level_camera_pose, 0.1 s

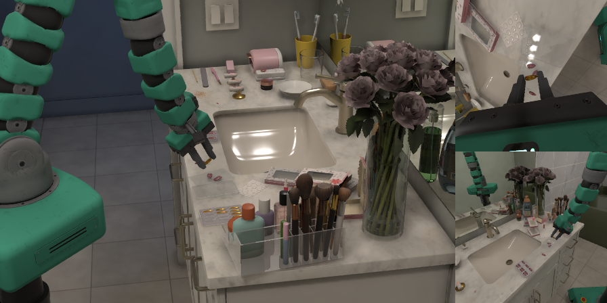R -76 863 1672, 36 90 26, -69 44 -57, 25. Camera 934, -1 45 89, 100 3 0
R481716668536590526431544443025

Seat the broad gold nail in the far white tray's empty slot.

R482716655534592518421538452022
